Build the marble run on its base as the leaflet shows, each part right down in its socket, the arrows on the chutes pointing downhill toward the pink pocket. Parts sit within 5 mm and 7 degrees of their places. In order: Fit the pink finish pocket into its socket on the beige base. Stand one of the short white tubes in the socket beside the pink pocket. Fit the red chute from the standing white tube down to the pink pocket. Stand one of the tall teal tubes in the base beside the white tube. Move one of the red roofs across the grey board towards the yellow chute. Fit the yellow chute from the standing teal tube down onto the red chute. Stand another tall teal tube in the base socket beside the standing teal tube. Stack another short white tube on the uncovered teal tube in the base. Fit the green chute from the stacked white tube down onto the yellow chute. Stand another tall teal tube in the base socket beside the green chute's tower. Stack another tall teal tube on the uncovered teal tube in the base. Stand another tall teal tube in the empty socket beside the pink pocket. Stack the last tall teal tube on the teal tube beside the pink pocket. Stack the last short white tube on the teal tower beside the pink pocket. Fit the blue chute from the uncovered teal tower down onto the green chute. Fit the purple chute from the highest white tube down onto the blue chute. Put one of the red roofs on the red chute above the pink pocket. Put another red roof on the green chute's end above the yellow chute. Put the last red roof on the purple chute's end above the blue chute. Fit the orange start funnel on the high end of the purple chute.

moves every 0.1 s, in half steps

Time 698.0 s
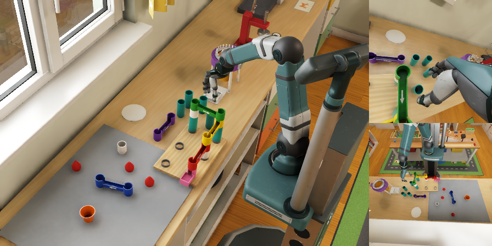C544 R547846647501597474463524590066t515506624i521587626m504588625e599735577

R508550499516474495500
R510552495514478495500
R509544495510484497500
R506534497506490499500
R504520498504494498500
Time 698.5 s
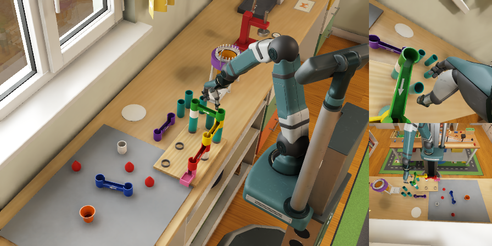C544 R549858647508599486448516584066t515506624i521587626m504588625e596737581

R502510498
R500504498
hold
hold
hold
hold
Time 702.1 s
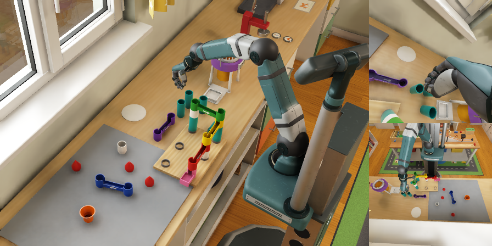C544 R513845659509599487436516575005t516538622i521556624m504560624e582745588

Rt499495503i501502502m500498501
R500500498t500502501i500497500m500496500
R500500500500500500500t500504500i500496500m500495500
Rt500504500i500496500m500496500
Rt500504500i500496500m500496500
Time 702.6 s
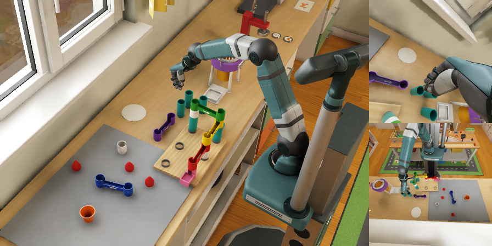C544 R513845658509599487436516575001t515538624i521554625m504555625e581746588

Rt500504500i500496500m500495500
Rt500504500
R500498500i500499500m500498500
R502492500t499493502i500509502m500510502
R506488501t499474502i500522503m500528503
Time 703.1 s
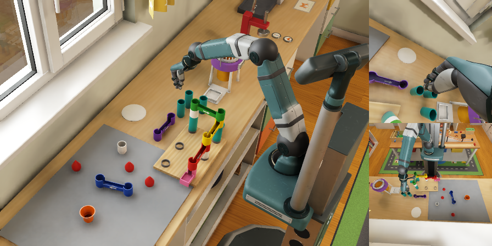C544 R513844658509599487436516575000t515540625i522553626m504552626e582745588

R518486500t500462500i500536500m500538500
R532488497500502500500t500467498i499528499m500529499
R547494496500504498500i499522497m500518498
R555504497500504498500m500508498
R556510499500504498500i500506499m500505499
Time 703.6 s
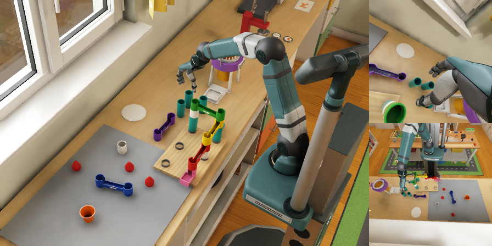C544 R524843658510599487438516577075t515502624i521592626m504592625e587742586

R556514499500504498500
R556516497500506498500m500501500
R556516499502506498500
R556518499502506498500
R556518497500506498500
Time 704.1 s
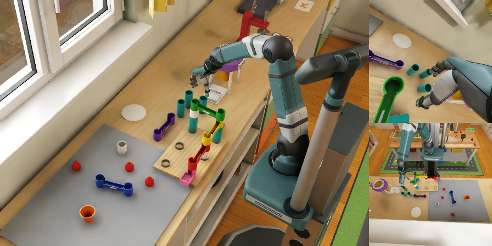C544 R538847657510599488442516580078t515501624i521593626m504593625e592739584

R556518499500506498500
R556520499500506498500
R556520499500506498500
R556518499500506498500
R556518499500506498500
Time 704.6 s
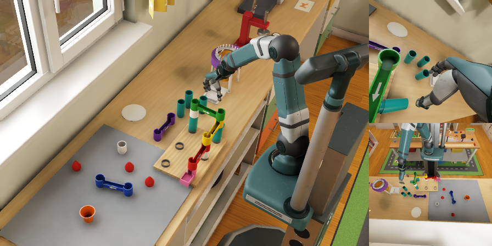C544 R552852656511599488448516584078t515501624i521593626m504593625e597737583

R554518499500506498500
R552516499500506498500
R546512498500506498500
R534508499500504498500
R524504500
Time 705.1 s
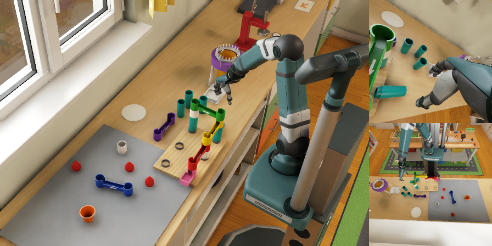C544 R563856656512599488452517586078t515501624i521593626m504593625e600737583

R514502501500502500500
hold
hold
R502500500
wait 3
R491502507502502502500t501506500i500496500m500495500
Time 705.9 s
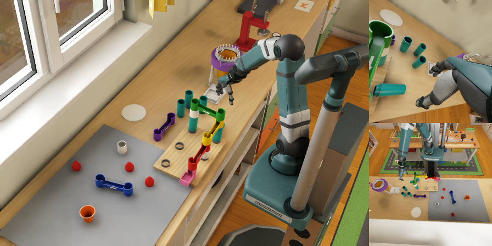C544 R565856656512599488453516587077t515501624i521593626m504593625e601736582

R483504514501506506500
R468506523503512510500i500496500m500495500
R457506532505516516500i500499500m500499500
R446508539506520521500t500508500i500496500m500497500
R440508545506522523500t500500501i500498500m500499500
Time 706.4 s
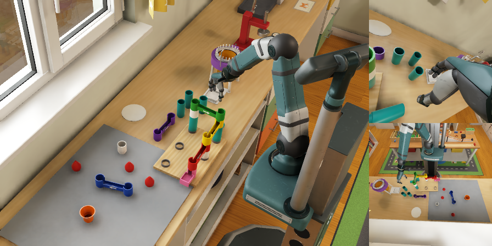C544 R554857664498600491463508593063t515509624i521588626m504588625e597739588

R442508543506520523500t500499500
R449508536506518521500
R464506525505514516500
R476504516503508510500
R485502509501504506500
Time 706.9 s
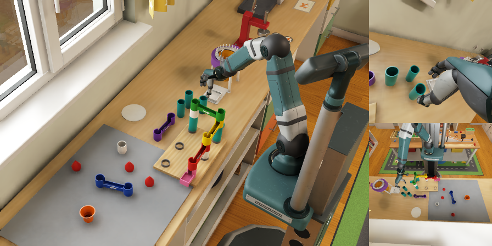C544 R543859671483598495474501597065t515507624i521587626m504587625e592744593

R491502505
R498500502500502502500
hold
hold
hold
hold
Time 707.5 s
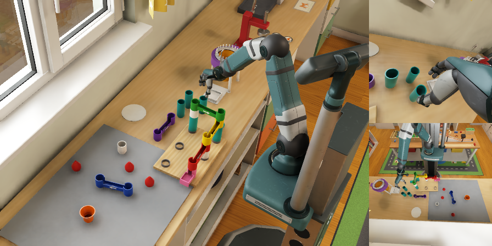C544 R542859672481598495476500597066t515506624i521587626m504587625e592744594

R500514500t500506500i500496500m500495500
R500532500
R500548500i500496500m500495500
R500556500t500505500i500496500m500495500
R500552498t500504500i500495500m500495500
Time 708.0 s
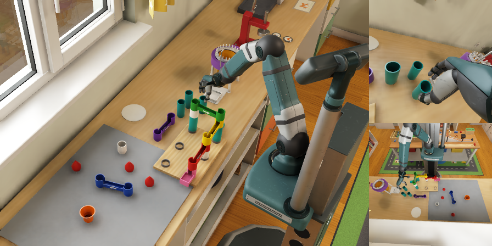C544 R542868672481598495476500597055t515512624i521583626m504582625e589749599

R500542500t500504500m500495500
R502530500t500504500i500495500m500495500
R502520500t500504500i500495500m500495500
Rt500504500i500495500m500495500
Rt500503500i500494500m500495500
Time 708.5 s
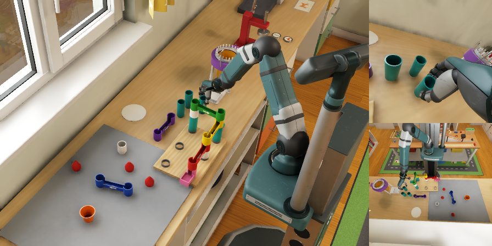C544 R542875672481598495476500597040t516519624i521574626m504573625e587752603

R500500500t500504500i500494500m500495500
Ri500494500m500495500
Rt500504500i500494500m500495500
Rt500499500i500499500m500495500
Rt500503499i500497499m500499499
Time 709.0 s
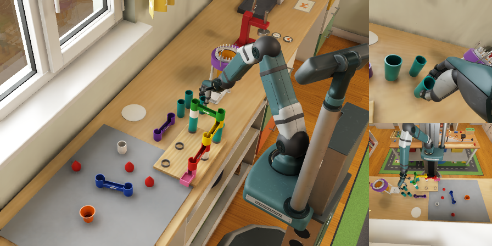C544 R542875672481598495476500597033t516519624i521569626m504567626e587752603

Rt500511498i500493498m500498499
R500498500t501516497i500491498m500498499
R500486500m500497499
R500470500t501515497i500490497m500495498
R500446500i499489497
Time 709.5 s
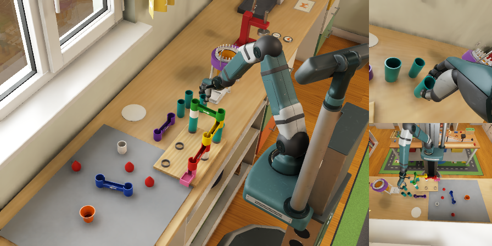C544 R542872672481598495476500597031t515522624i521568626m504568625e588751601

R498426500
R488408501500498500500t501515497
R472400503500496500500
R446408501500492500500
R424426493500488500500t501516497
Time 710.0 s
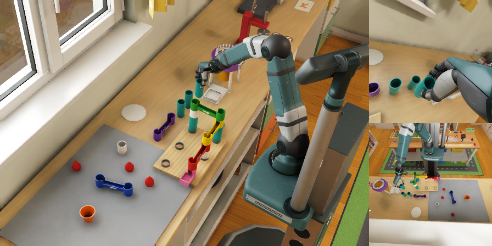C544 R537850672481598495473500596031t515522624i521568625m504567625e592742590

R410456474498484502500
R406482453498482502500t501517496i500488497m501495499
R414502430498482502500t502519495i500487496m501494498
R430516413500482502500t502520495
R447524401500482502500
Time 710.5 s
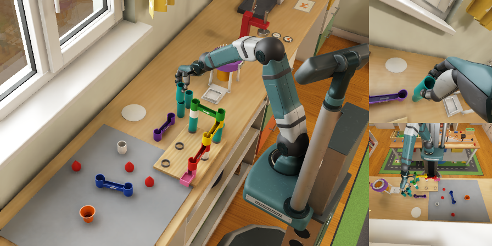C544 R514846656482598490456501590030t516522624i522568625m504567625e586742585

R461528396498484502500
R478530392498484502500
R492532389498484502500
R504530390498486502500
R512532393498486502500
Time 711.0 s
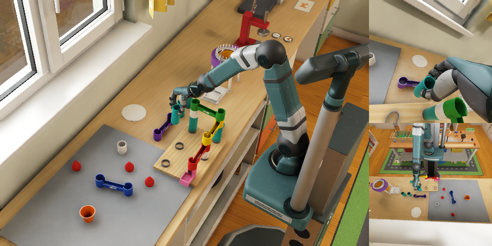C544 R512854628482597487444501583030t516522624i522568625m504567625e585739576

R519528403498488500500
R522524416498490500500
R518518437498492500500
R512512459
R506506478
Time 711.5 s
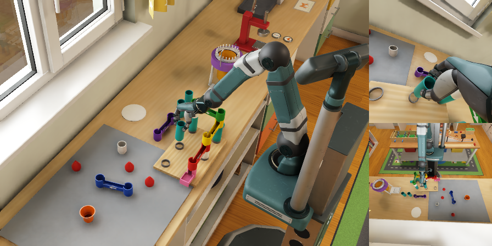C544 R516859612483597485439501579030t516522624i522568625m504567625e587736571

R503504488500498500500
R501502494500498500500
hold
hold
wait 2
R498512500500498496500
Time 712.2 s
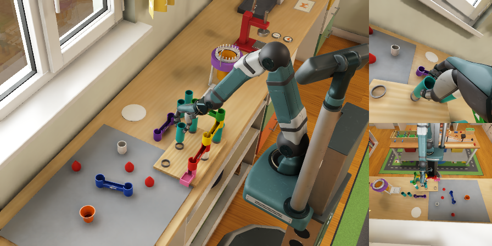C544 R517860611483597485438501578030t516522624i522568625m504567625e587736570

R496524500499496494500
R496530500
R500526500
R502522500
R502518500
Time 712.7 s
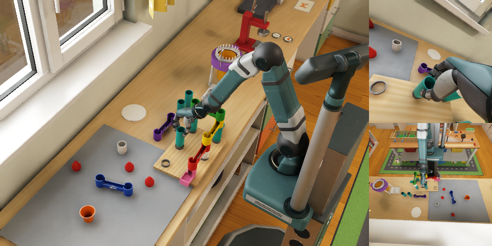C544 R516866610486598484437504577030t516522624i522568625m504567625e582739573

R500516500
R500514500
R500510500
hold
hold
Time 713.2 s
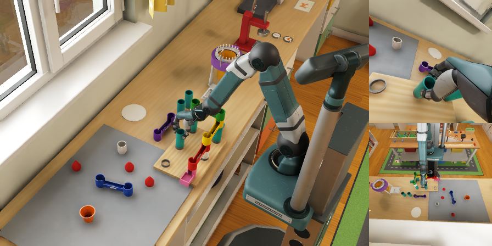C544 R516869611486598484437503577030t516522624i522568625m504567625e580740575

R500500500t502515497i499490498m500495499
R500498500t501505499i500497499m500498499
R500496500t500499500i500501500m500501500
R500494500t499497500i500503500m500503500
R500486500t500495500i500505500m500505500
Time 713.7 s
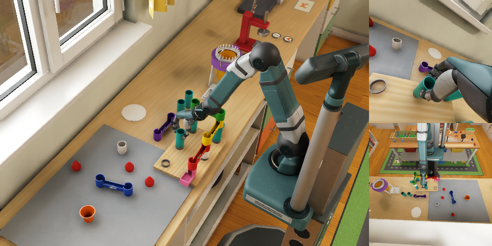C544 R516868611486598484437503577035t516520624i522570625m504569625e581740575

R500476502t499484500i500518500m500519500
R495462514t500486500
R487456533502504500500t500490500
R479464558502506500500t500497500i499504500
R473476582502510500500m500501500
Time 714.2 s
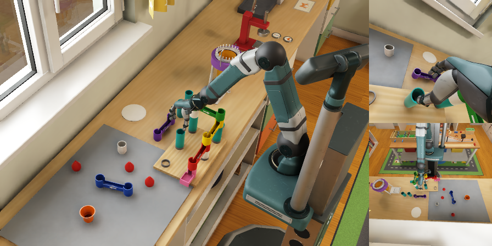C544 R513859619485598485439503579066t515506625i521587626m504587625e585738573

R475486594500512500500
R481494597502512500500
R489498597502512500500
R497500600502514500500
R509502601502514500500
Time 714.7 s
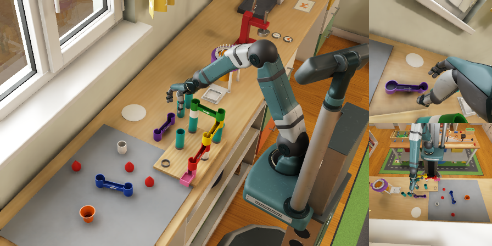C544 R509858642484598487448503585066t515506625i521587626m504587625e580744584

R517502596504514500500
R526504585504512500500
R532504571504512500500
R532504551502510500500
R525502532502506500500
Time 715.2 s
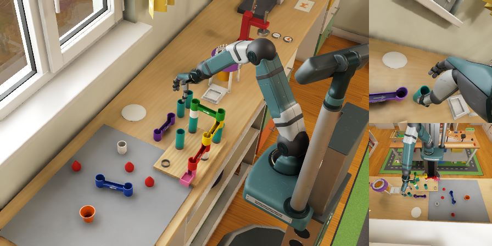C544 R515859663483598491458501591066t515506625i521587626m504587625e581748592

R517500516
R509500507502502500500
hold
R502500502
hold
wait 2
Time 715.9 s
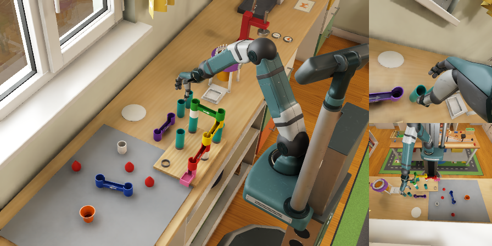C544 R517859664482598492459500591066t515506625i521587626m504587625e582748593

R502514500t500504500i500496500m500495500
R502532500
R500548500t500504500i500496500m500495500
R500556500t500504500i500496500m500495500
R500552500t500504500i500495500m500495500
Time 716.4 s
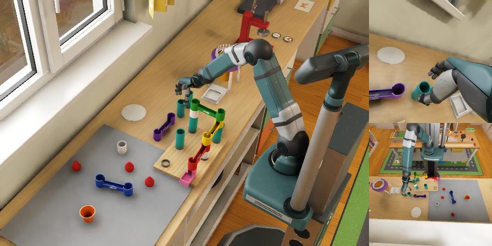C544 R517868664483598492459500591057t515510625i521583626m504582625e579752597

R500544500t500504500m500495500
R500530500t500504500i500495500m500495500
R502520500t500504500i500495500m500495500
Rt500504500i500494500m500495500
Rt500504500i500494500m500495500
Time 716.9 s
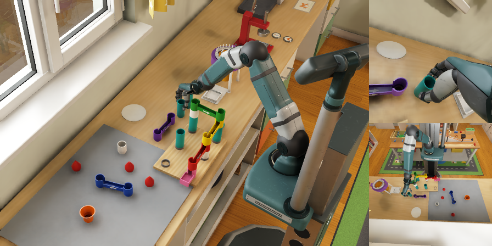C544 R517875664483598492459500591044t515516625i521575626m504574625e576756600

R500500500t500504500i500494500m500495500
Rt500505500i500494500m500495500
Rt500505500i500494500m500495500
Rt500505500i500494500m500495500
Rt500502500i500498500m500499500
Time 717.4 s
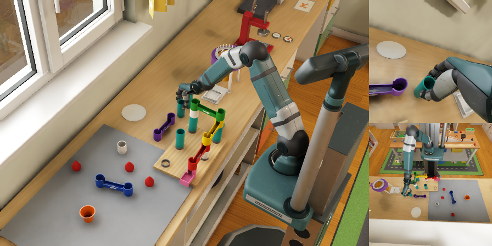C544 R517875664483598492459500591032t515520625i521567626m504567626e576756600

Rt500509498i500494498m500498499
R500498500t501517496i500490497m500496498
R500488500t501522495i500487496m500494498
R498474500m500494498
R493454493500498500500t502521495i499485496m500492498
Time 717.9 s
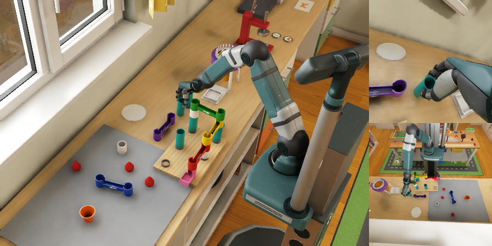C544 R517873664483598492459500591030t515522624i522567626m504567625e577755599

R487438485
R481426470498496500500
R474420457498492500500
R473424443500490502500
R476430434500490502500
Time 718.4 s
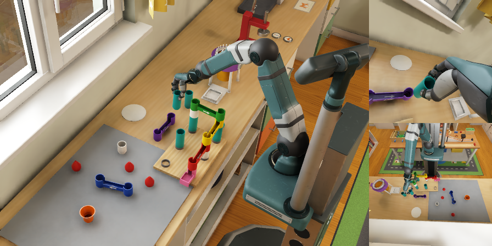C544 R511853654482598491453500588030t515522624i521566626m503567626e582745588

R485438424498490502500
R489444417496490502500
R496454409496490500500
R504464406498488500500
R513472405498488502500
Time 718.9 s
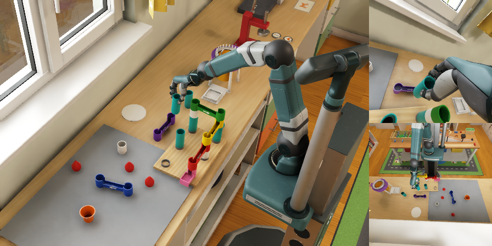C544 R511840632482598488445501584030t515522625i521566626m503567626e591735572

R517480405498490502500
R520492411498490500500
R521502424498490500500
R517506443498494500500
R511506463498496500500
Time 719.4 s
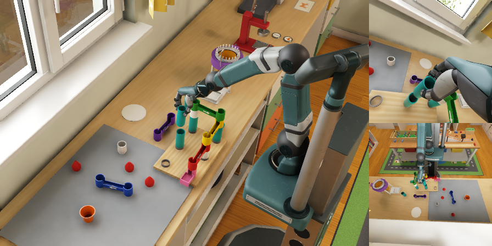C544 R516839614482597486439501579030t515522625i521566626m503567626e600731562

R506504480
R503502490
hold
R498500498
hold
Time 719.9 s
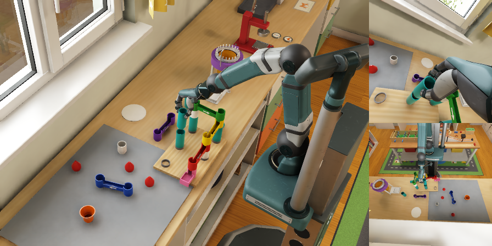C544 R517839611483597485439501579030t515522625i521566626m503567626e601731560

hold
hold
R496514500502494496500
R494526499503490492500
R494530501503492494500
R498526500
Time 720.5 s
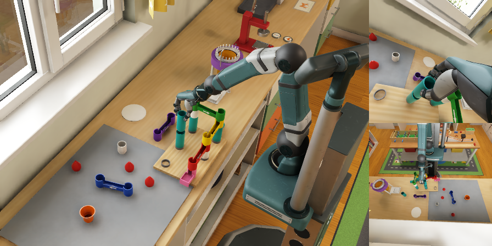C544 R516844611487598486435503576030t515522625i521566626m503567626e598732563

R502522498
R502520500
R500516500
R500514500
R500510500
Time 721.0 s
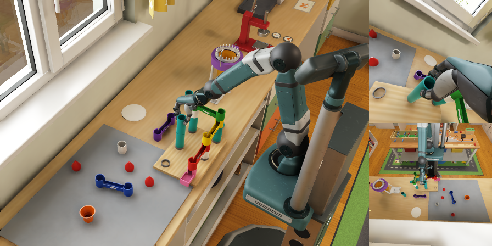C544 R516849611487598486435502576030t515522625i521566626m503567626e595733565

hold
hold
R500500500t502516497i499489497m501494498
R500498500t501505499i500496499m500498499
R500496500t500499500i500501500m500501500
R500494500t500497500i500503500m500503500
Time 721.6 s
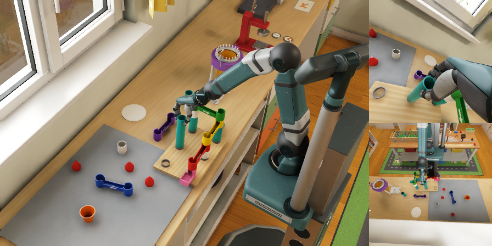C544 R516849611487598486435502576032t516520625i522567626m503567625e595733565

R500484500t500496500i500505500m500505500
R500470502t500485499i500520499m500519499
R497450514500502500500t500484499i500520499m500519499
R493442532502502498500t500490500i500514500m501514500
R486456563502504496500i499504500
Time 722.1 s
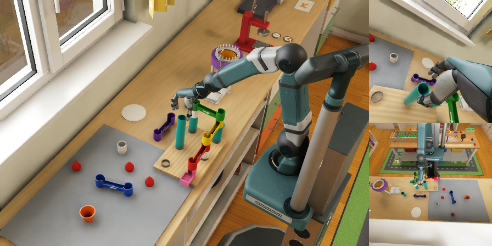C544 R516839614487598486435502576067t515505624i522588625m504587625e599731562

R484480593504506496500t500501500
R486504611506508497500
R494520614506508497500
R502532613507508495500
R506538611507506495500
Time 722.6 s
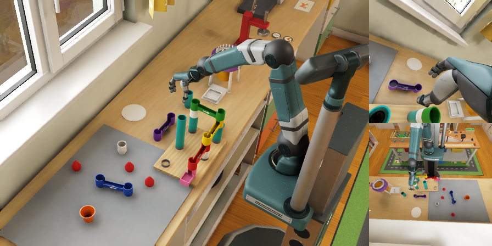C544 R513840640491599491440502580066t515506624i521588626m504588626e590737575

R514544610507506495500
R521546606507506495500
R529548603507504495500
R535550600507504495500
R540546588507504495500
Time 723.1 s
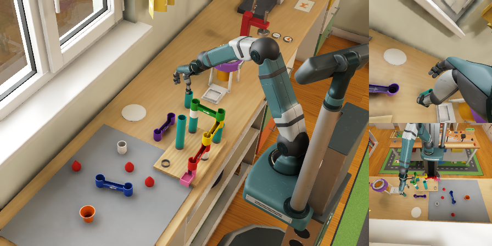C544 R518852667496600496444501583066t515506624i521588626m504588626e583747592

R540540574507502495500
R533528553507500495500
R525518534504500496500
R516508520
R509504509
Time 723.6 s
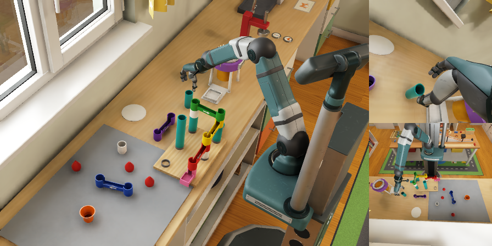C544 R525859680500600500445500584066t515506624i521588626m504588626e583752600

hold
hold
R502500500500500500500
hold
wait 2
R500516500t500506500i500496500m500495500
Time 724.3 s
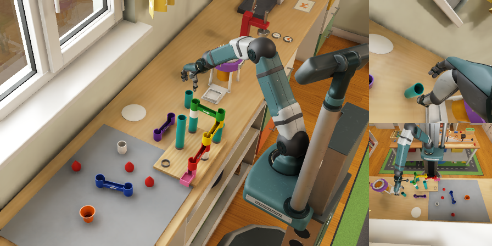C544 R526859681500600500445500584066t515506624i521588626m504588626e583752600

R500532500
R500548500m500495500
R502554500t500505500i500496500m500495500
R502552500t500504500i500496500m500495500
R500544500t500504501i500496500m500495500
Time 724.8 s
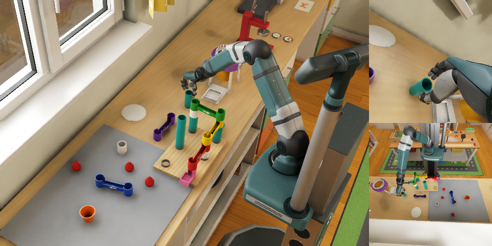C544 R526872681500600500445500584051t515514624i521581626m504579626e580758605

R500530500t500504501i500495500m500495500
R500520500t500504500i500495500m500494500
Rt500504500i500495500m500494500
Rt499504500i501494500m500494500
Rt499504500i501494500m500494500
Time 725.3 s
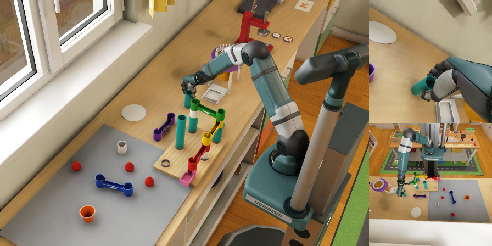C544 R526875681500600500445500584037t515520625i521574626m504571626e579760606

Rt500505500i500494500m500494500
Rt500505500i500494500m500494500
Rt500500499i500494500m500500499
Rt500505499i500497499m500498499
Rt501514497i500494498m500496498
